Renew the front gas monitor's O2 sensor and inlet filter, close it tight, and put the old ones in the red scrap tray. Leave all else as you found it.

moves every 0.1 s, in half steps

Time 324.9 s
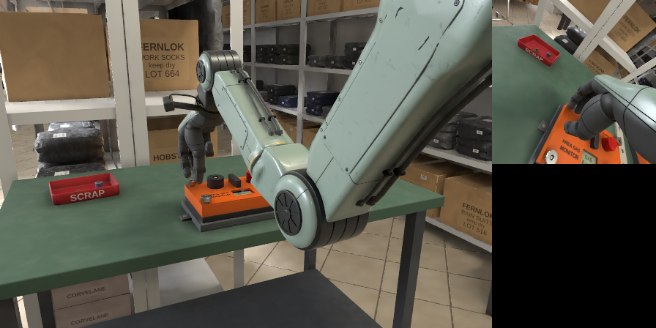C516 R472566461500600500454500589028t519533649i530580650m508580650r487548579e524548370

R529506438500440500500
R527508437498440499500
R525510443498446499500
R522514450497454501500
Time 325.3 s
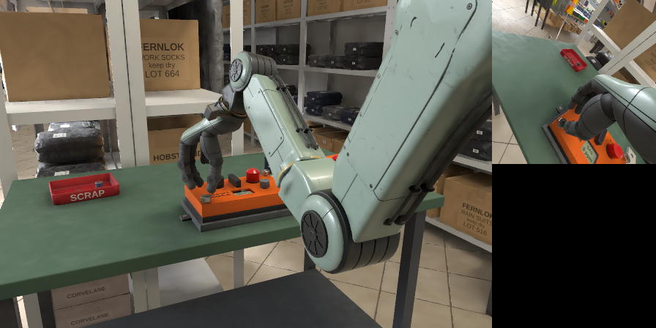C516 R478568448500600501421500562028t519533649i530580650m508580650r487548579e532553364

R515514467497468501500
R508516486498484499500
R501516496
R500514500
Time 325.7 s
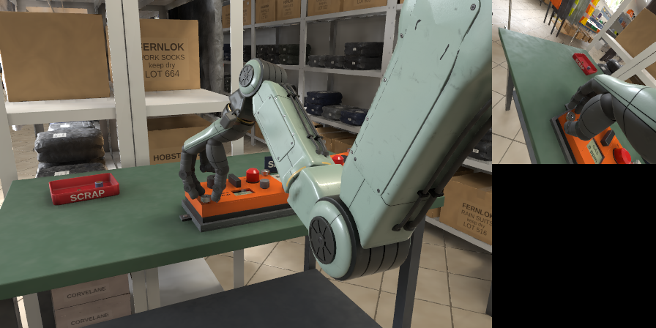C516 R479571445500600500415500553028t519533649i530580650m508579650r487548579e534554362

R500508500t500504500i500497500m500497500
Rt500505500i500495500m500496500
Rt500505500m500496500
Rt500505500i500495500m500496500
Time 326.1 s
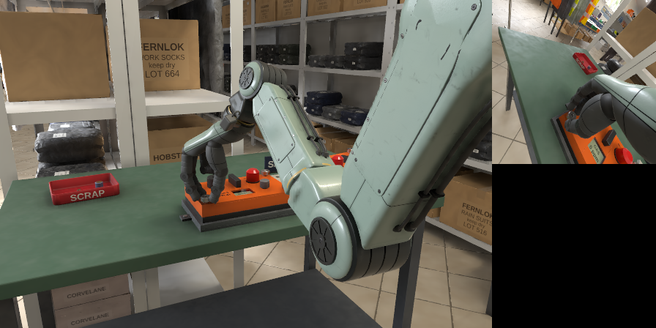C516 R479572445500600500415500553019t520538649i530575650m508575650r487548579e534554362

Rt500504500i500495500m500496500
Rt500504500i500495500m500495500
Rt500499500i500495500m500501500
Rt500506498i500498499m500498499
Rt501516495i499494498m500493497r500501497
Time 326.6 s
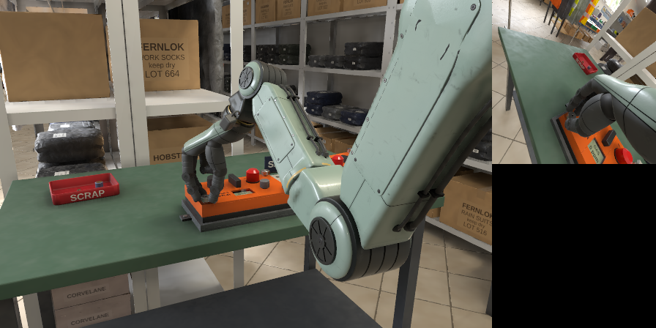C516 R479572445500600500415500553015t520539649i531571650m508574650r487548579e534554362

Rt502519494i498493497m500491496r500500496
Ri498492497
Rm499491496r500500497
Rr500500497
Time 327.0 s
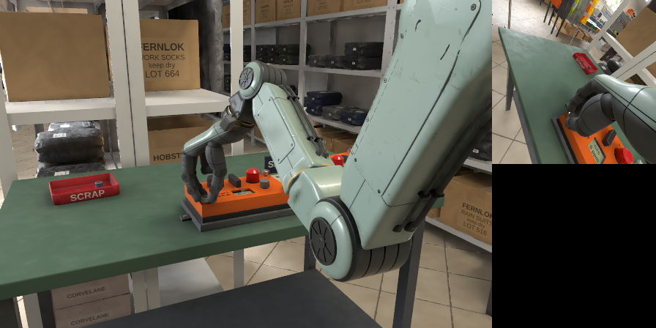C516 R479572445500600500415500553012t520541648i530571650m508573649r487549575e534554362

Rr500500497
Rr500501497
R500500500500518500500r500501497
R500500500500550500500
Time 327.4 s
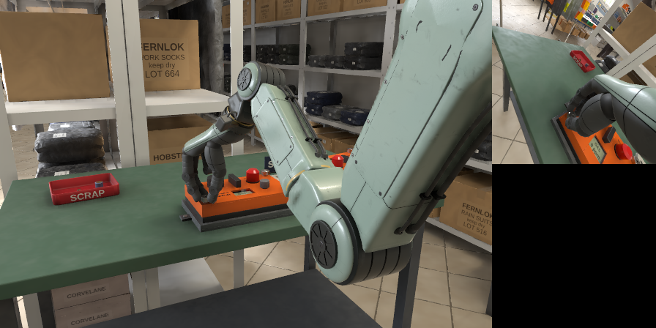C516 R479572445500600500422500562011t519541648i530571650m507573649r487550571e534555361

R500500500500570500500t501517495r500501497
R498500499500574500500t503519494i499491497m500490497
R498500499500576500500t504521493i498490497m500489496r500501498
R500500500503564499500t506523491i498489496m500487494r500501499
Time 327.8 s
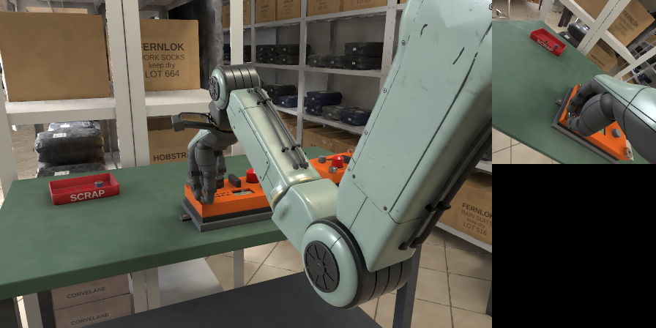C516 R479572445499600499467500594010t516543648i531569649m508573650r487551568e532557354

R500500500503534499500
hold
Rt508523492
hold
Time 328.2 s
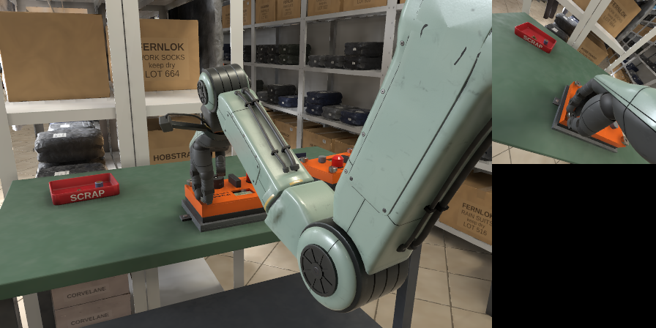C516 R479572445500600500476500597009t516543648i531569649m508573650r487551568e530557353

Rt505514496i498494498m499492497
Rt501503500i500499500m500499500
Rt500500499i500501500m500501500
Rt500500499
Rt500500499i500501499m500500499
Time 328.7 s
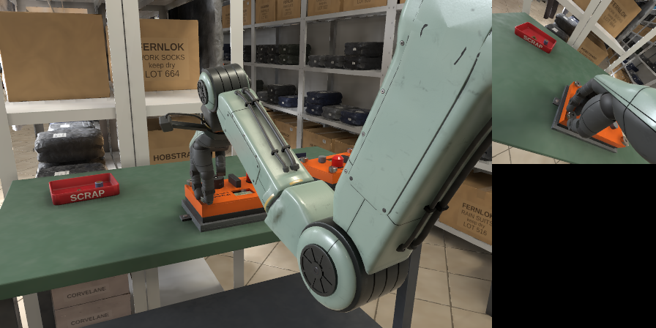C516 R479572445500600500475500597013t516541648i532571650m508575650r487551568e530557353

Rt500499500i500501500m500501500
Rt501497500i500504500m500504500
R500498500t502492500i500509500m500507500r500498505
Rt503493501i499510500m500505500r500499506
Ri499505500m500501500r500499506
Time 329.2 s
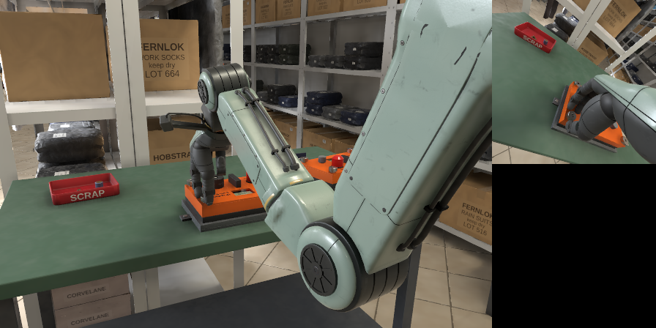C516 R479572445500600500476500597027t517534648i531579649m508581650r487550572e530557353

R502494501t502499501r500499507
R506476502500496500500
R520466508500486500500t501500500r500499504
R553476523498466499500
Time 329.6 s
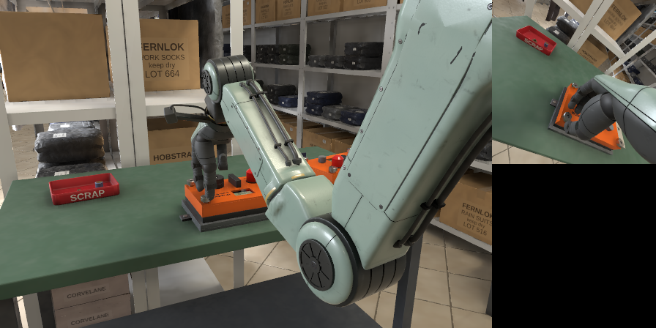C516 R481568446500600500471500596028t519533649i531580649m508580650r487549579e530556355

R580488536498450499500i500499501r500500501
R592494540499442502500
R592496540499442502500
R592494540500442500500
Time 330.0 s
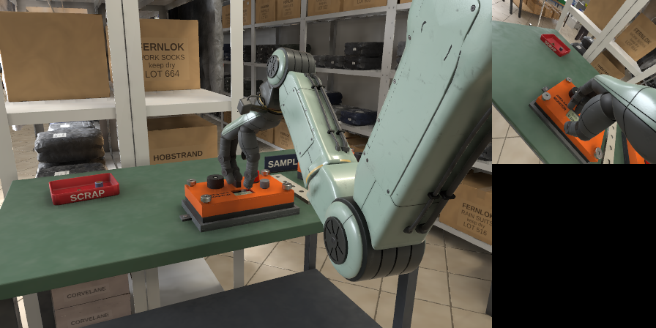C516 R500566454500600500434500575028t519533649i531579650m508580650r487549579e540554364

R592496540500440500500
R593500541500438500500
R588506539500444500500
R561520526500462500500
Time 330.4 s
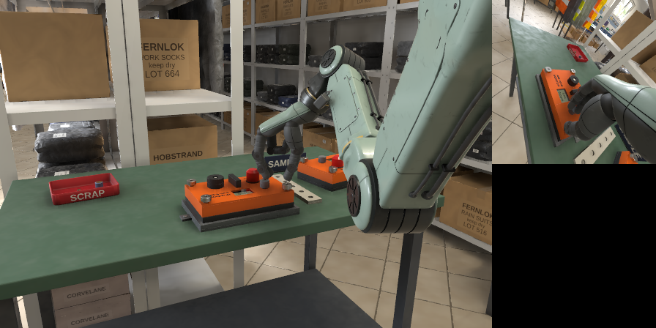C516 R520566463499600500408499538028t519533649i531579650m508580650r487549579e550546379

R532530512501480498500
R509522504501490498500
R500512500
R500510500
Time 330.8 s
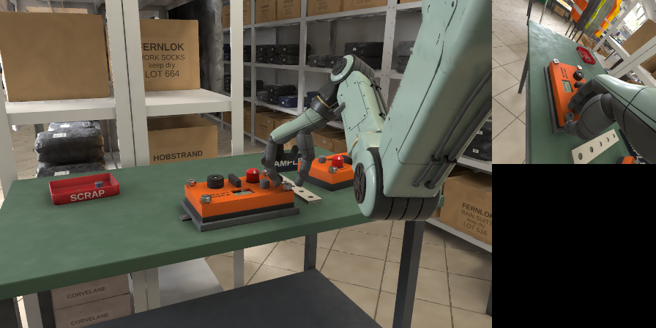C516 R524571465500600500404500528028t519532649i531579650m508580650r487549579e552545381

R500510500t500502500i500497500m500498500
R500506500t500505500i500494500m500495500
Ri500493500
Rt500504500i500493500m500495500
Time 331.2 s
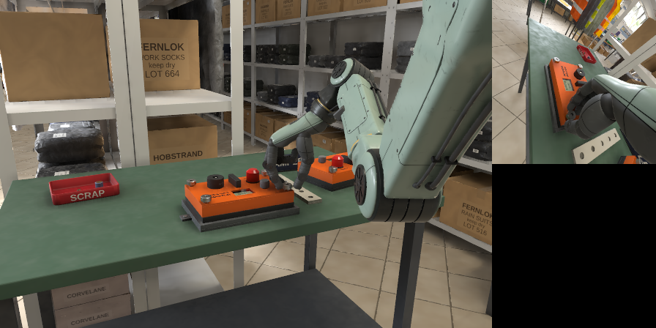C516 R524572465500600500404500529020t520536649i531575651m508576650r487549579e552545381

Rt500504500i500498499m500495500
Rt500504500m500495500
Rt500504500m500499500
Rt500505499i499494499m500497499
Rt501514495i498489497m500493496r500500497
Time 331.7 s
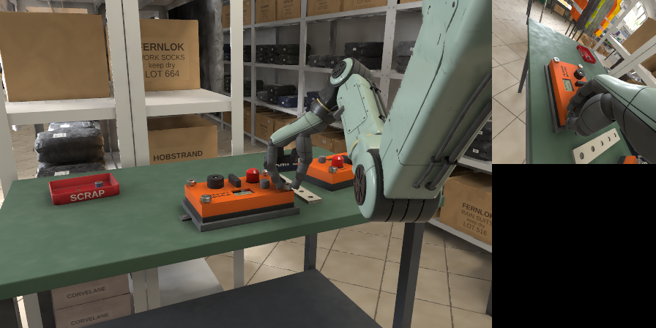C516 R524572465500600500404500529014t520540649i531573650m508573650r487549579e552545381

Rt502522491i498485495m499488494r500500496
Rt502523491i498485495m499488494
Rt502520493i498487496m499490496r500500497
Rt502522492i497485495m500491496r500500497
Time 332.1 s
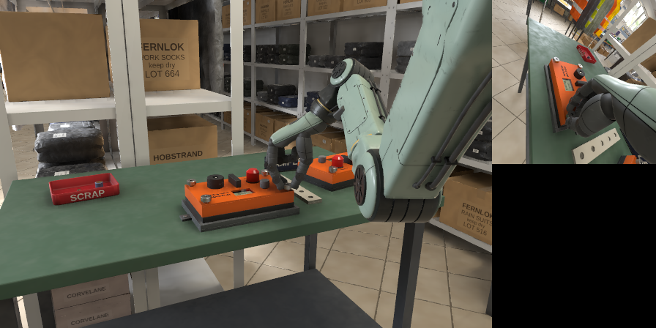C516 R524572465500600500404500529010t520542648i532572650m507570649r487549575e552545381

Rr500500497
Rr500501497
R500500500500508500500r500501497
R499500497500540500500
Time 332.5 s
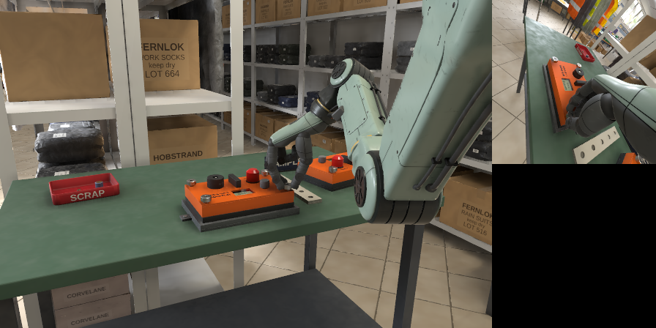C516 R524572465500600500407500536010t520542648i532572650m508570649r487550571e552545380

R499500497500572500500r500501497
R499500497501582498500
R500500500501582498500
R500500500502566501500t508516495i497491497m499491497r500501498
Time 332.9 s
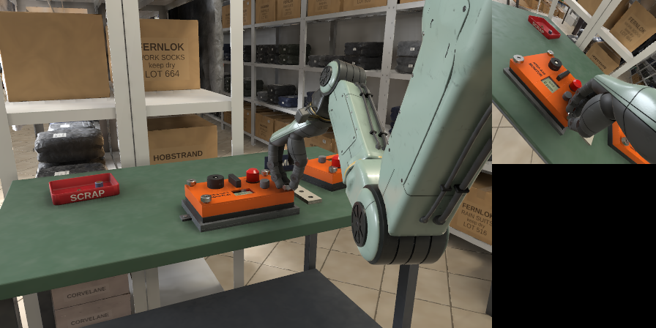C516 R524572464500600500443500582008t514542647i532568649m508572649r487551568e549553367

R502498501502536501500t509514496i497493498m499492497
Rt511517495i497493497m499490496
Rt511519493i497491496m500488494
Rt511522492i497489495m500487494
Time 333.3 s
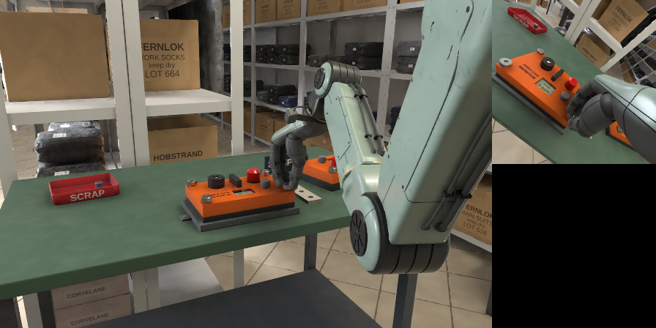C516 R524572464500600500452500588009t515542647i531569650m508572650r487551567e547555364

Rt507513496i498493498m500492497
Rt501502500i500499500m499499500
Rt500499500i500501500m499501500
hold
Rt500499500i500501500m500501500
Ri500501500m500501500
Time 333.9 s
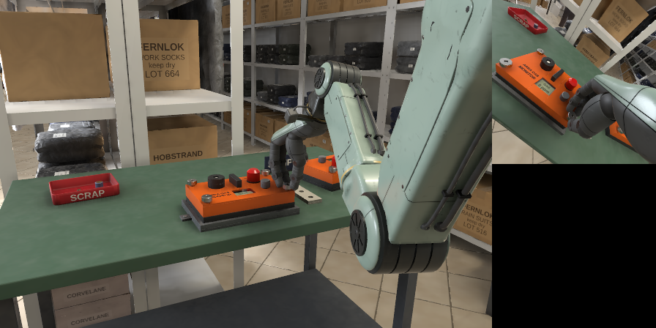C516 R524572464500600500451500587013t514540648i531571650m507574650r487551567e547555364

Rt501496500i500504500m500504500
Rt503492501i500509500m500507500r500498505
Rt504493501i499510500m501505500r500497507
Rt504496501i499506500m501502500r500497508
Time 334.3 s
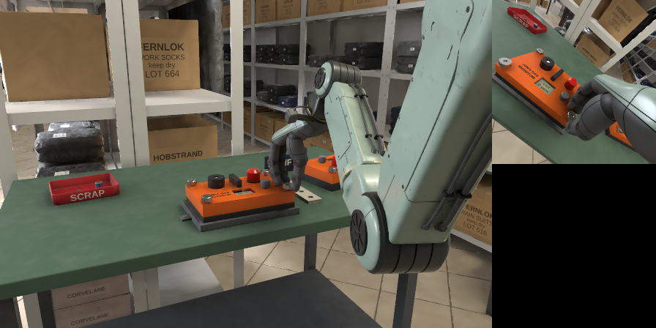C516 R524572464500600500452500588028t517533649i531581650m508580650r487549572e547555364

Ri499501500r500499507
Ri500498500r500500506
R497494501500498500500
R497474503500496500500
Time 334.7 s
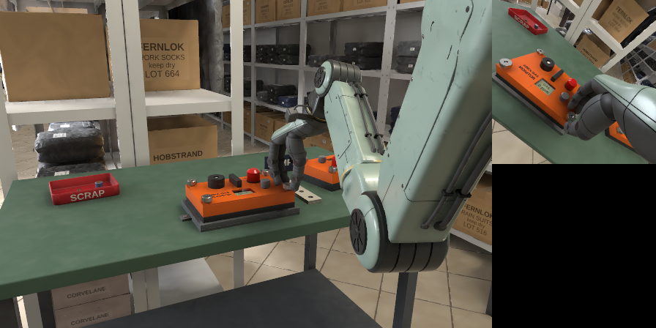C516 R524571464500600500451500587028t519532649i531580650m508580650r487548579e547554365

R495462513500488500500
R488470532500468500500
R481482548498450499500
R479486554498446499500
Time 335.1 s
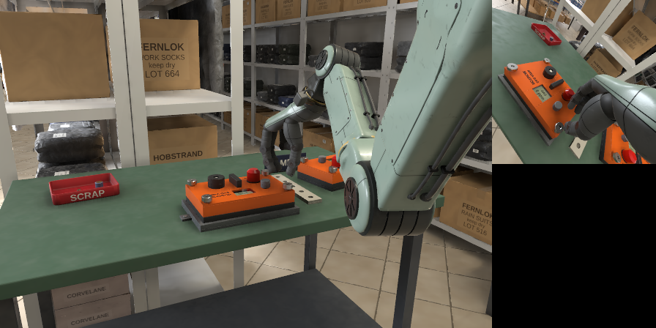C516 R521565472501600500428501570028t519532649i531579650m508580650r487548579e548548376

R479488554500446500500
R478490550501448503500
R480492546501454503500
R482498540502460501500
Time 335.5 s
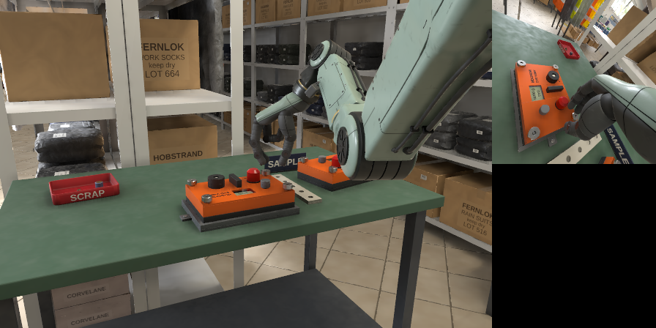C516 R516563483500600500407500538028t519532649i531579650m508580650r487548579e548534393

R484504535502464501500
R487508534500466500500
R489520528500472500500
R491536518502480501500
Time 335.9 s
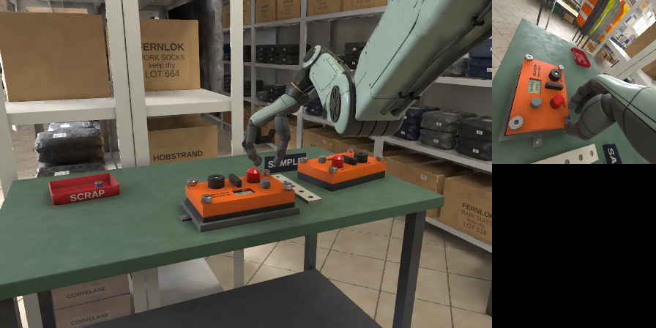C516 R513567490500600499401500515028t519532649i531579650m508580650r487548579e547520405

R496534509502490501500
R499520502
R500512500
R501512498t501502500i500499500m500499500
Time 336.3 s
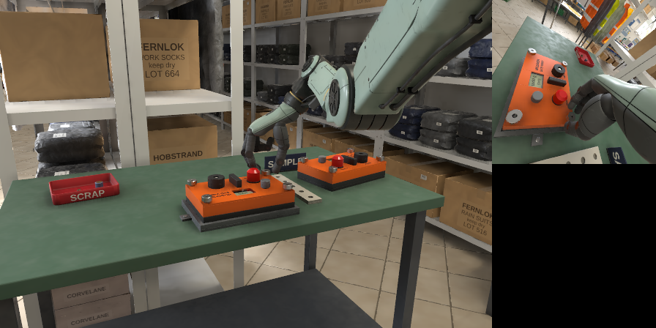C516 R513572491500600500401500512028t519532649i531579650m508580650r487548579e547518406

R500506500t501505500i500495500m500495500
Rt500506500i500495500m500495500
Rt500505500i500495500m500495500
Rt500505500i500495500m500495500
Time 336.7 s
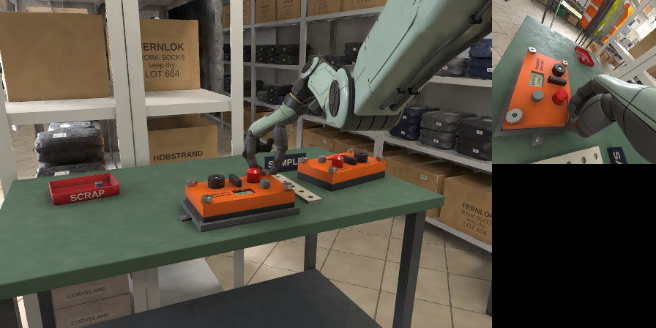C516 R513572491500600500401500512017t519538649i531574650m508574650r487548579e547518406

Rt500500499i500495500m500495500
Ri500494500m500499500
Ri500494500m500500499
Rt500505499i500498499m500497498
